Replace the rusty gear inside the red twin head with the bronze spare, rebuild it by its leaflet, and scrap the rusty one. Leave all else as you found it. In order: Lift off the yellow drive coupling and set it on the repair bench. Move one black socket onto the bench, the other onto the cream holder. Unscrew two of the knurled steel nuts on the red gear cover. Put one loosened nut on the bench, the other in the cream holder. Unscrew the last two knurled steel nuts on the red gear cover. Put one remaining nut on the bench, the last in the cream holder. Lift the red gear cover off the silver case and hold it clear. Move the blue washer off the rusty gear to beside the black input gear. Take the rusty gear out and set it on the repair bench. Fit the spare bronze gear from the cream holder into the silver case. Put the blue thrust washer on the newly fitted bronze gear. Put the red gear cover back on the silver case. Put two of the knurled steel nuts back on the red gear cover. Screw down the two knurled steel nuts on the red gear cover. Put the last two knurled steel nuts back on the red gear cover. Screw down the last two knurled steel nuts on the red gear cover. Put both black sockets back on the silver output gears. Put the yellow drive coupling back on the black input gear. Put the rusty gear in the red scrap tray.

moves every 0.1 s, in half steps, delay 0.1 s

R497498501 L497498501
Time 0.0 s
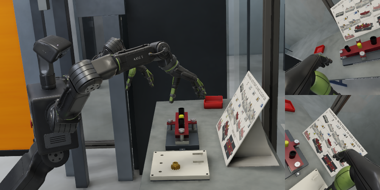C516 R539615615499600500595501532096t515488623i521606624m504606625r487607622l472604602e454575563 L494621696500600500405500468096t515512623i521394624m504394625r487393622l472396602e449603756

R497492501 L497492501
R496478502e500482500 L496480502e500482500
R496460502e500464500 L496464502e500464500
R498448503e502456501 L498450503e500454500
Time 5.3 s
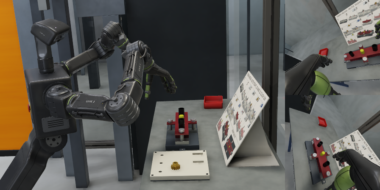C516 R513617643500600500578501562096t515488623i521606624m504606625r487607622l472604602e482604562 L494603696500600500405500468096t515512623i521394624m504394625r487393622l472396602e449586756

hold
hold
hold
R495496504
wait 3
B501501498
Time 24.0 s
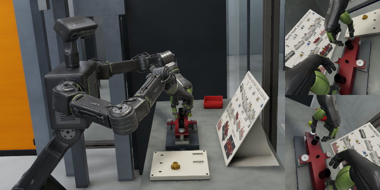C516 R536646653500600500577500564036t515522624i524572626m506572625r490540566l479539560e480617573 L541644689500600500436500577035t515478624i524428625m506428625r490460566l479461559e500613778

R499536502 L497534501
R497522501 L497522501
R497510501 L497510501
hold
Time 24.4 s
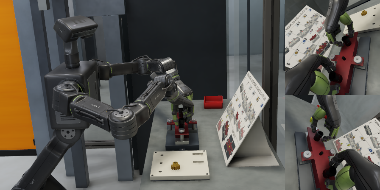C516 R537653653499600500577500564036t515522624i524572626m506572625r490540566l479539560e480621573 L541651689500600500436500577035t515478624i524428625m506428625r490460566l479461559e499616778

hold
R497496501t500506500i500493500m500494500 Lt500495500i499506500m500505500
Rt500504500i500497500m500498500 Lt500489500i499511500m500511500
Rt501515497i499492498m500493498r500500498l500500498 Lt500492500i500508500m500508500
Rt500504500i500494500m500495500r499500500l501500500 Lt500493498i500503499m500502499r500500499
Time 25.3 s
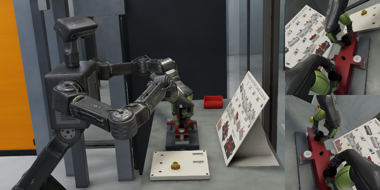C516 R536653653499600500577500564023t515526624i524566626m506564626r490540566l479539560e480621573 L541651689500600500436500577019t515469623i524434625m506436624r490460564l478461558e499617778

Rt503526491i499487496m500490495 Li497519494m499514495l501499498
Rt502522493m500491496r500500497l501500497 Lt504470487r500500497l500500498
Ri498487496m499490496r500500497 Ll500500498
Rl501501498 Lm500512494r500499497l500500498
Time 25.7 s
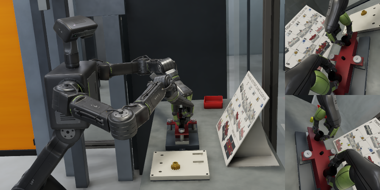C516 R536653653499600500577500564019t515530624i524565625m506563624r490540563l479539557e480621573 L540651689500600500436500577017t515469623i524436625m505438624r490460561l479460555e499617778

Rr500500497l500501498
Lr500499498l500499498
Rr500501497l500500498
hold
Rt503522492r500501498l500501498 Li497518493r500499499l500499499
hold
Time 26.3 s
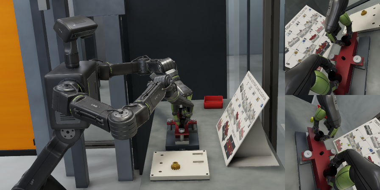C516 R536653653499600500577500564018t515530624i523565625m505563624r490541558l479540553e480621573 L540651689500600500436500577017t515469623i524435625m505438624r490459557l478459552e499617778

R498492499 L500492500
R497484501m500491497r500501499l500501499 L500484500r500499499
R499478502t503523491i498486495m500490496 L498478499
R499472502t503526490i498484495m500489495r500501499 L497472501
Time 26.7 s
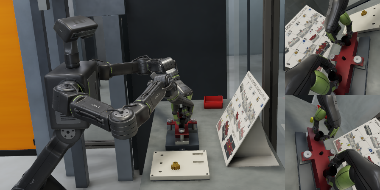C516 R536652653499600500577501564018t515531624i523565625m505563625r490542557l478542551e480621573 L541650689499600500436499577017t515469624i524436625m505438624r490458556l478458551e499616778

R497466501499500497500t503529488i498484495m500487494r499501499 L497468501
R497472501t502527489i498485495 L499470502t504472489i497515495m500511495r499499500
R498482499t501520493i498488496m501491496 L500480500t503479493i498512496m501508497
R498492499
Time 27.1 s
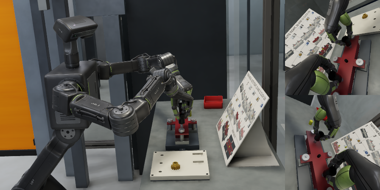C516 R536646653500600500577500564017t516531623i524564625m505563625r489543556l478542551e481618574 L541644689500600500436500577017t516469624i524436625m505438624r490457556l478458551e500614778

Rt501524491i498487495m500489495 Lt503475491i498514495m500509496
Rt502527489i498485495m499488495 Lt503472488i497515494m499511495
Rt503531487i498484494m499486494 Lt503469486i496517494m499513494
Rm500486493
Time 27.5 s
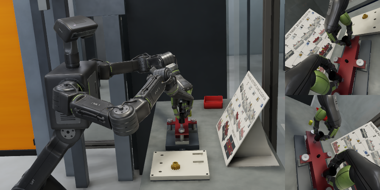C516 R536646653500600500577500564017t515531624i524563625m505563625r489543556l478542551e481618574 L541644689500600500436500577017t516469624i524436625m505437624r489457556l478458551e500614778

R498490496500502500500t502526489i497486495m500488494 L498488503501498498500t503474489i498515495m501511495
R498476492500506500500t502522491i497488496m500489495 L501474510501492498500t502478491i498514495m501509495
R499472473500512500500t501520493m500490496 L507472529500488500500t501480493i498513496m501508497
R501482448500516500500t501519493i498489496m500491496 L516482556500484500500t501481494i498512496m500507497
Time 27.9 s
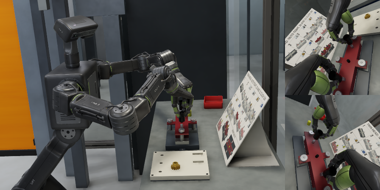C516 R537643651500600500579500561017t515531623i524564625m506563625r489543556l478542551e481617574 L541641690501600500433500574017t516469624i524435625m506437624r489457556l478458551e500612778

R503492426500518500500t501518494i498490497m500492497 L523492577500480500500t501482494
R503498411500520500500t501517494e452494457 L528496588500478500500t501483494i498511496e465496549
R505500405500522500500t501516495i499491497m500493497 L531500592500478500500m500506497e462494547
R505498405500522500500 L531504592500478500500t501484495i498510497
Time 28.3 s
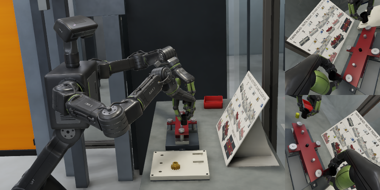C516 R538642634500600500587500549017t515531624i523564625m506563625r489543556l478542551e473615566 L547640708500600500423500563018t516469624i524436625m506437624r489457556l478458551e493611787

R503512411500522500500 L527524580500478500500m500506498
R503534423500522500500t501516495e455508473 L519554558501480498500
R502560446500520500500e466516483 L510580535500482500500
R502576475498516499500e479524491 L503588514500486500500
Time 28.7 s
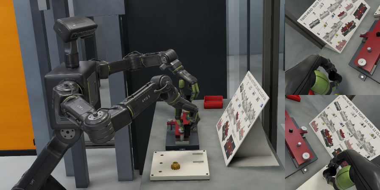C516 R539647616500600500594500534017t515531624i524563625m506563625r489543556l478542551e462617558 L553649723500600500414500550018t516469624i524436625m506437624r489457556l478458551e486613794

R499576494498510499500e491528499 L496582502500490500500
R498556499500508500500e492518497 L496562499501492498500
R497540501500506500500 L497544501501494498500
R497526501 L497528501
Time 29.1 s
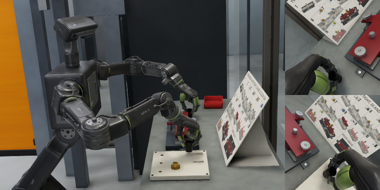C516 R539664614500600500597500526017t515531624i524563625m506563625r489543556l478542551e458622557 L553667724500600500410500543018t516469624i524436625m506437624r489457556l478458551e484620795

R496514502 L497514501
R497504501
R497506501t501508498i499496499m500497499 L498500499t500492498i499505499m500503499
Rt500499500i500499500m500499500 Lt501500500i500501500m500500501
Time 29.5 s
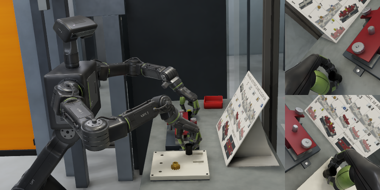C516 R539665614500600500597500526017t515531624i524563625m506563625r489543556l478542551e458623557 L553668724501600500410501543018t516469624i524436625m506437624r489457556l478458551e483621795

Rt500498500i500502500m500502500 Lt500502500i500498500m500498500
Rt500496500i500504500m500504500 Lt500503500i500496500m500496500
Rt500493500i500508500m500508500r500499502l500499501 L498500499t500506500i500492500m500492500r500501502l500501501
Rt501493500i499508500m500508500r501497503l501498505 Lt500507500i500494500m500492500r500502505l501503503
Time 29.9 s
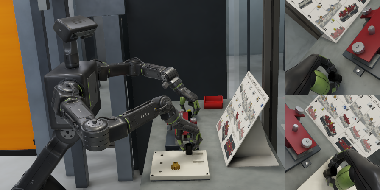C516 R539666614500600500597500526025t515527624i524567625m506566625r489543556l478542551e458623557 L553669724500600500410500543025t515473624i524432625m506434625r489457556l478458551e484621795

Rt500496500i499504500m500505500r500498506l500499503 Lt500505500i500497500m500495500r500501504l500501504
Rr500499504l501498505 Lt500502500m500499500r501503504l501501503
Rl501499504 Lr501502504
Rr500500502 Ll500499503
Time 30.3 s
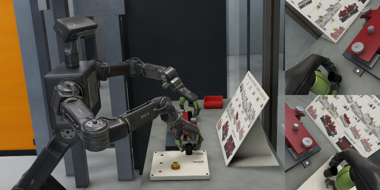C516 R539666614500600500597500526036t515521624i523572625m506572625r490540561l478540556e458623557 L553669724501600500410500543036t515479624i524428625m506428625r490460562l478460555e484621795

Rr500500502 Lr500500502l500500503
Rr500500502l500500502 Lr500500502l500500503
Rr500500502 Lr499499502l501501502
R497486501501498498500r500500502 L497492501
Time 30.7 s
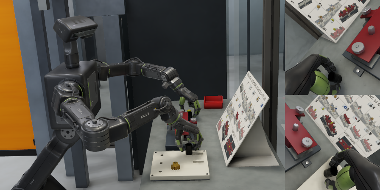C516 R539666614500600500597500526036t515521624i523572625m506572625r490540564l478539559e458623557 L553669724501600500410500543036t515479624i524428625m506428625r491461565l478461558e484621795

R497468501501496498500r500500502 L497480501500504500500
R499442502500492500500 L499466502500508500500
R498420503500486500500 L499456502500510500500
R492420523500484500500t500502500 L499446502500512500500
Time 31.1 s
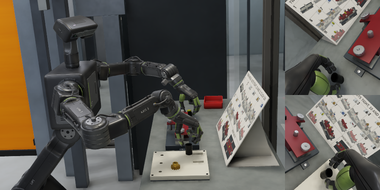C516 R539657615500600500595500530036t515521624i523572625m506572625r490540566l478539560e458621557 L553664724501600500411500546036t515479624i524428625m506428625r490460566l479461559e483620796

R484438557500482500500t501508499i500497500m500497499r500500498l501500498 L500434500500516500500
R479460584500480500500t500502500i500500501m500499500r500501500l501500500 L498430496499518502500
R474482598500482500500t501508499i500496500m500496500r500500498l500500498 L492434487499520502500
R474496602500484500500t500496501i500501500m500500501r500500501l500500501e549494535 L485446471500522500500t500497500i500501500
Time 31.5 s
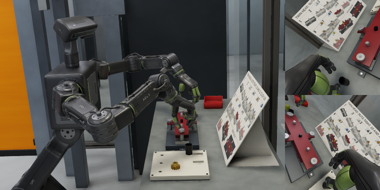C516 R536645628500600500590499543030t515526624i523571625m506571624r490540565l479539559e465617560 L553650723500600500418500557036t515479624i524428625m506428625r490460566l479461559e484616795

R474500602500484500500 L474466452500522500500t500491498i499504499m500503499r500500498l500500499
R473498600500484500500i500502500 L467484440500520500500t500496500i500502500m500501500r501500500l500500501
R472498601500482500500 L467494438500518500500t500502500i500500501r500500501l500500501
R474498598500484500500 L470496444500516500500i500498501m500499501r500500501
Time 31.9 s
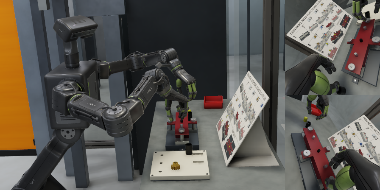C516 R530646651500600500584500554033t515523624i523571625m506570625r490540566l479539560e476616569 L547644713500600500428500570028t515473624i524430625m506430624r490460565l479461559e488613792

R477498590500486500500 L476498453499512502500i500499500
R480498575501488498500 L479498462499510502500e515494484
R484498554501490498500 L484498473500508500500
R489498531 L489496483
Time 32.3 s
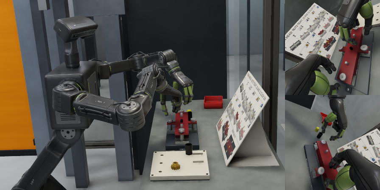C516 R526646669501600500578500563033t515523624i523571625m506571625r490540566l479539560e486617581 L543644703500600500435500576033t515477624i524429625m506429625r490460566l478461560e492613788

L494496491
R497498501
hold
hold
R498502499500506500500t500501500i500499500m500499500 L497504501500508500500t500498500i500502500m500501500l500500499
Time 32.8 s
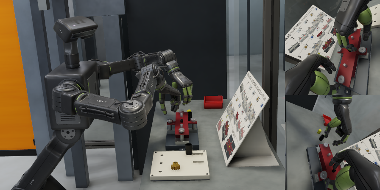C516 R525646672501600500577499564033t515523624i523571625m506571625r490540566l479539560e488617584 L542644702500600500436500577033t515477624i524429625m506429625r490460566l478461560e493613787

R498508499500514500500 L498508499500516500500t501491499i500505499m500504499r500500498l500500498
R498514499500524500500 L498514499500524500500t500497500i500502500m500502500r500500499l501500500
R498518499502530501500i500499500e505500510 L498518499500530500500t500502500i500499500m500500501r500500501
R497522498502534501500 L498522499500534500500t499504501m500498501r500500501
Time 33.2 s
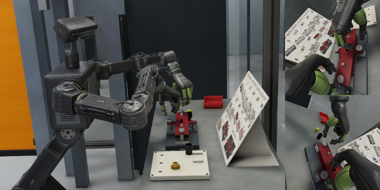C516 R525647672501600500583499555032t515523624i523570625m506570625r490540566l479539560e489618585 L542646702500600500445500583025t516472624i524432625m506432625r490460565l478461559e493614787

R496522499500534500500 L498520499500536500500m500499500
R497520501499532502500 L497520498500532500500
R498514499500526500500 L498514499498526499500
R497514498500518500500 L497514501500516500500
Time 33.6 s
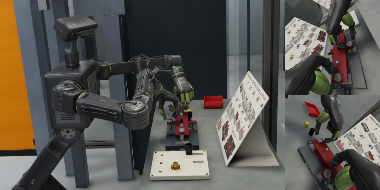C516 R525652672500600500595500533031t515523624i523570625m506570625r490540566l479539560e491619588 L542651702500600500467500595031t515476624i524430625m506430625r490460566l479461560e494617785

R497514498500512500500t500501500 L496514499500512500500t500498500
R498508499500526500500t500506499i500498500m500498499r500500499l500500499 L497510498500528500500t500499500i500501500m500501500
R497502501499548502500t500501500i500501500m501500500r500500501l501500500 L499502497500550500500
R497500501499568502500i500499500r500500501e528486556 L500498500502572501500
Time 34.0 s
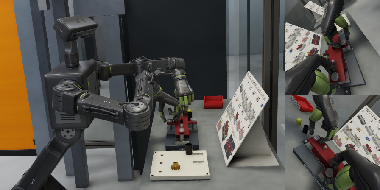C516 R525655672500600501599500517029t515525624i523569625m506569625r490540566l479539560e492621591 L542654702500600500483500599030t515475625i524430625m506430625r490460566l479461560e495620784

R497500501499584502500r500500501e532452569 L500498500502588501500
R497498501498590499500i500499500e530432579 L499496497500596500500
R498494499498590499500m499500500 L498494496500596500500
R497496498500578500500 L497496498500582500500
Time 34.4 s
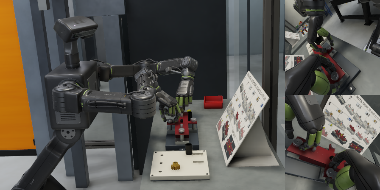C516 R525656672500600500587500451029t515525624i523569625m507569625r490540566l479539560e499612610 L542654702500600500552500585029t515475625i524431625m506431625r490460566l479461560e505619767

R496500499499558502500e506430549 L497500498500562500500
R498496499498532499500 L497496498501534498500
R496494499500512500500
hold
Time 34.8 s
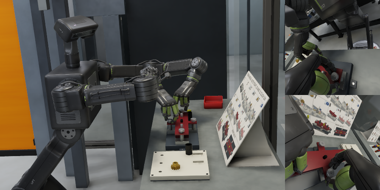C516 R525656672500600500565500424029t515525624i523569625m506569625r490540566l479539560e500603616 L542654701500600499580501560029t515475625i524431625m506431625r490460566l479461560e508619759

Rt500505500i500496500m500494500 L498500499502500501500t500495500i500505500m500505500
R499500497m500490500
Rt500505500i500496500m500495500 Lt500495500i500505500m500505500
Rt500504500i500496500m500495500 Lt500495500i500499500m500499500
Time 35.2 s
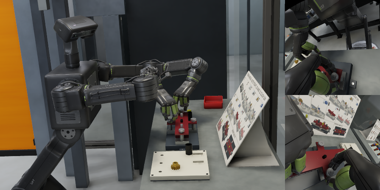C516 R525656672500600500564500423022t515528624i523566625m506564625r490540566l479539560e500603616 L542654701500600500581500559023t515472625i524434625m506434626r490460566l479461560e508619759

Rt500499500i500496500m501500500 Lt500496500i500499500
Rt500503499i500499500m500498499 L500498500t500496498i499504499m500504498
Rt500511497i499496499m500495498r500500498l500500498 Lt501490496i499508498m500509497r500500497l500500498
Rt501519494i499493497m499492496r500500497 Lt502484494i498512497m500513496l500500497
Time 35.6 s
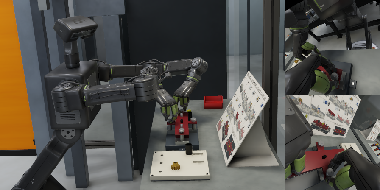C516 R525656672500600500564500423020t515528625i524563626m506562625r490540566l479539560e500603616 L542654702500600500580500559019t515468624i524434626m506433626r490460566l479461560e508619759

Rt502521493i499491497m500491496r500500497l500500497 Lt502484494r500500497
Ri499491497m500491496r500500497 Lr500500497l501500497
Rr500500497l501500497 Lm499510496r500500497
Rr500500497 Lt501484495r500500497l501499498
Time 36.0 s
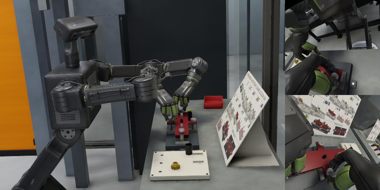C516 R525656672500600500564500423016t515531624i524563625m506561625r490540563l479539557e500603616 L542654701500600500580500559016t516467623i524436625m507435625r490460562l479461556e508619759

Rr500500497l501501498 Lr500500497l500500498
R498498499500496500500r500500497l500500498e499494497 L498496499500496500500
R500498500500474500500e494462484 L498498499501474498500r500499497l500500498
R500498500501446498500r500501498l500500498e485438464 L498498499501446498500
